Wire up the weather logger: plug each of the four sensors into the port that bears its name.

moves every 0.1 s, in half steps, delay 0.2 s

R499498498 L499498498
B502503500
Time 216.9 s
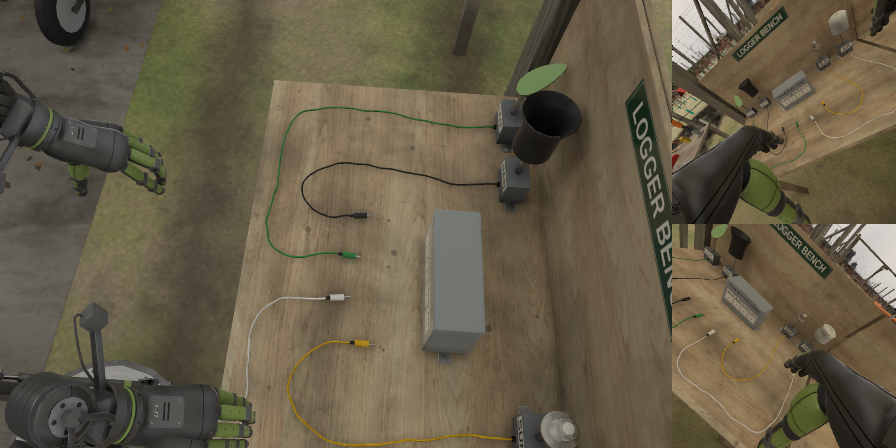C563 R456690274500600501600500508096t515488623i521606624m504606625r487607622l472604602e418665199 L418682356500600501400500492096t515512623i521394624m504394625r487393622l472396602e336646402

B507510500
B514521500
B522531500
B528540500
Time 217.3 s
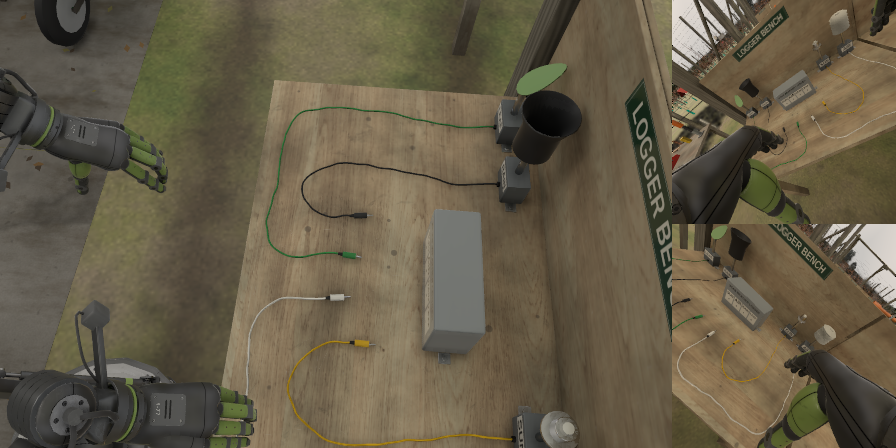C563 R457690275500600501600500508096t515488623i521606624m504606625r487607622l472604602e419665201 L419682357500600501400500492096t515512623i521394624m504394625r487393622l472396602e337646404

B532546500
B535552500
B537553500
B537553500
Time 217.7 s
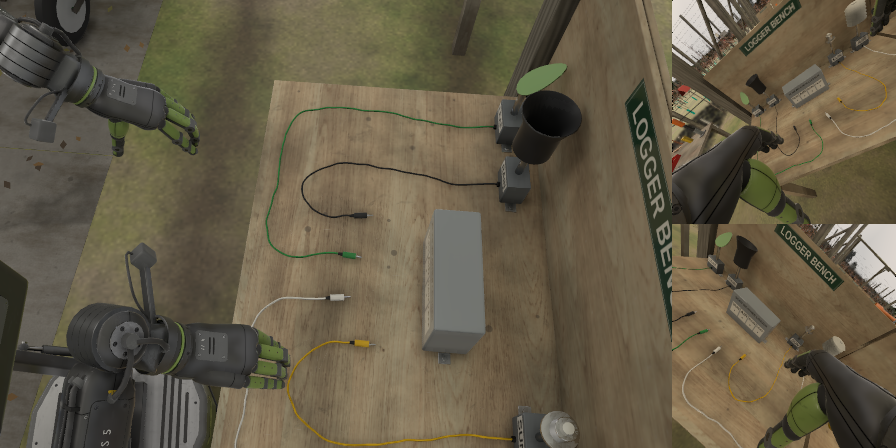C563 R469690295500600501600500508096t515488623i521606624m504606625r487607622l472604602e429665218 L431682377500600501400500492096t515512623i521394624m504394625r487393622l472396602e347646421

B535550500
B532547500
B527540501
B521531501
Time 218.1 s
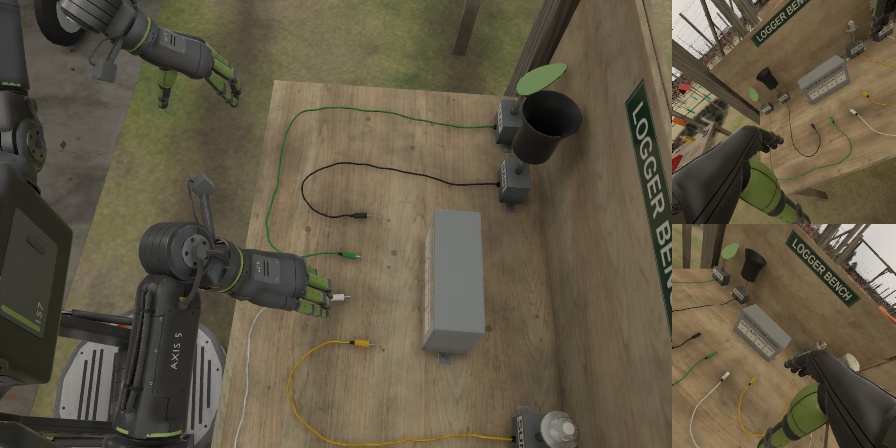C563 R483690319499600500600501508096t515488623i521606624m504606625r487607622l472604602e443665242 L445682401500600500400500492096t515512623i521394624m504394625r487393622l472396602e361646445

B515522500
B508512500
hold
L495496495
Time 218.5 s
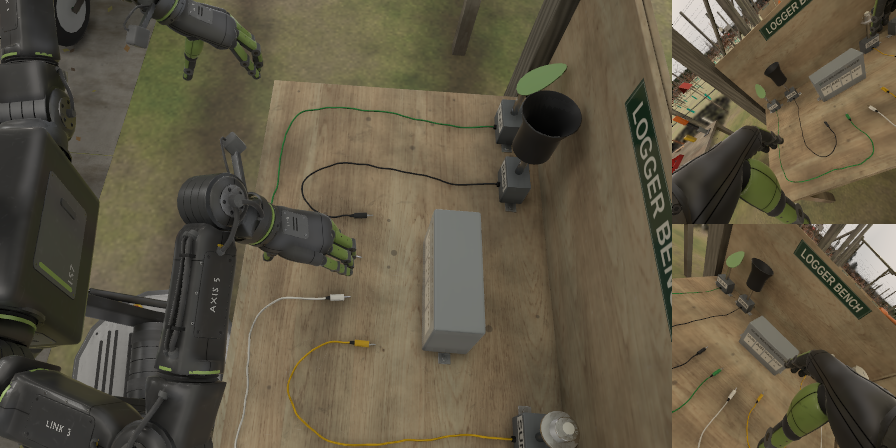C563 R490690333499600500600501508096t515488623i521606624m504606625r487607622l472604602e451665256 L452682414500600500400500492096t515512623i521394624m504394625r487393622l472396602e369645459

hold
hold
hold
hold
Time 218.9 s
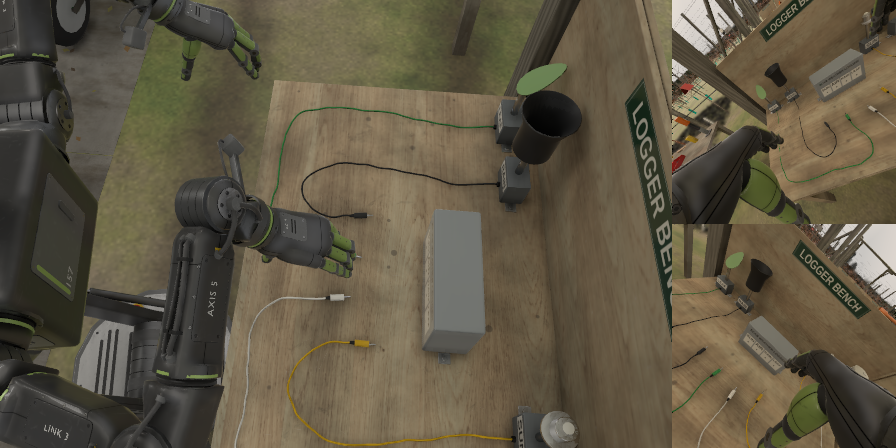C563 R489690331500600501600500508096t515488623i521606624m504606625r487607622l472604602e452665257 L452682413500600501400500492096t515512623i521394624m504394625r487393622l472396602e369646461

hold
hold
hold
hold
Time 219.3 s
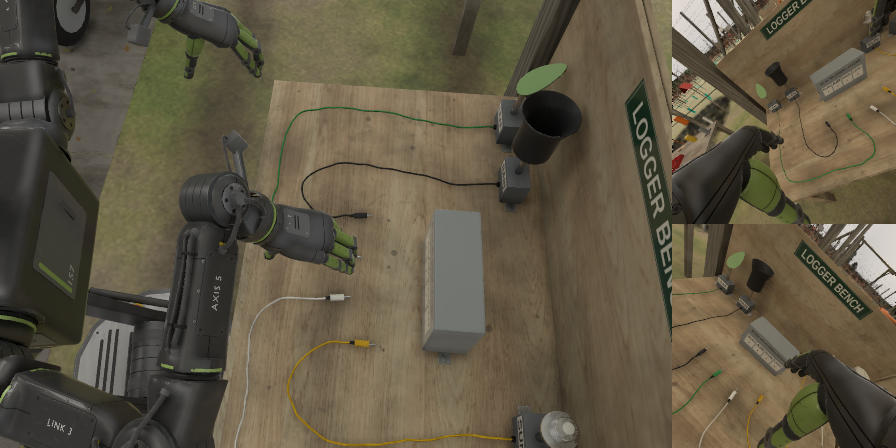C563 R490690333499600500600501508096t515488623i521606624m504606625r487607622l472604602e452665258 L452682414500600500400500492096t515512623i521394624m504394625r487393622l472396602e369646461

Rm500499500
Ri498500500m500485500r500492501l500499501
Ri496500500m500453485r500462496l502480507
Ri495500500m501445465r502437471l505448498
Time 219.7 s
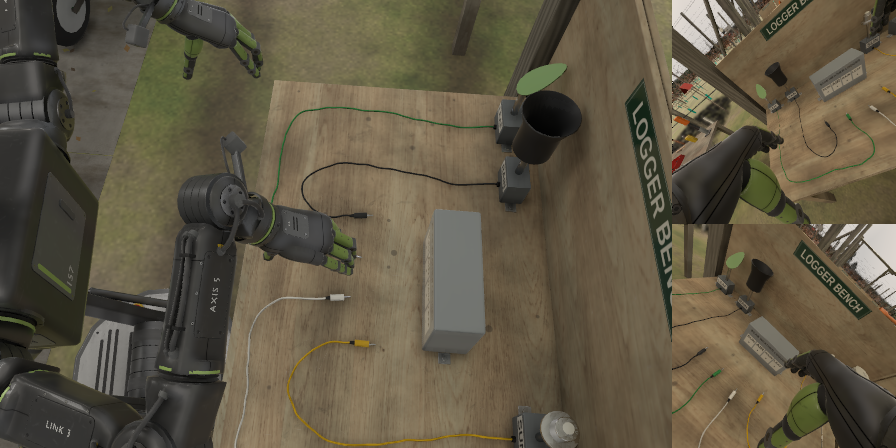C563 R490690332500600501600500508096t515488623i521606624m504605625r487606622l472604602e452665258 L452682414500600501400500492096t515512623i521394624m504394625r487393622l472396602e369646461

Rm502458453r502447450l507438471
Ri498500500m502482464r502474451l505459452
Rr501495473l502486462
Rl500500482
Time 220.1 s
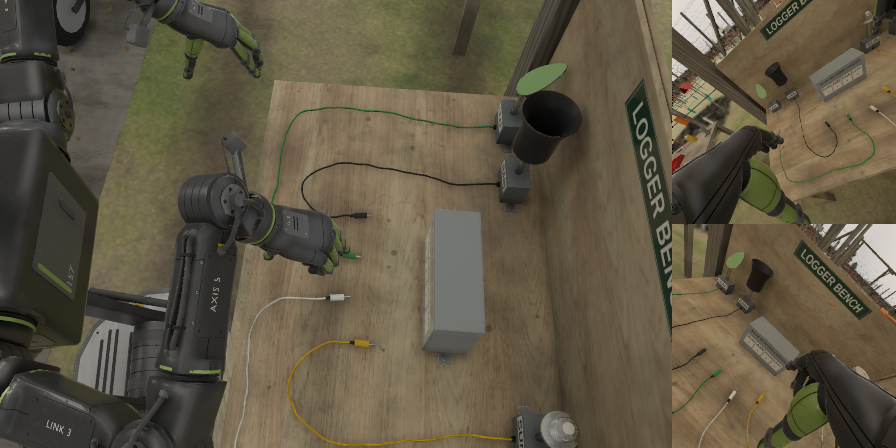C563 R490690332500600500600500508072t515488623i516604624m505546585r489541583l478543589e452665258 L452682414500600501400500492096t515512623i521394624m504394625r487393622l472396602e369646461

hold
R498504499499496498500t500511501i500489501r500501498
R499516502494486492500
R501530504489474487500t500514501i500487501
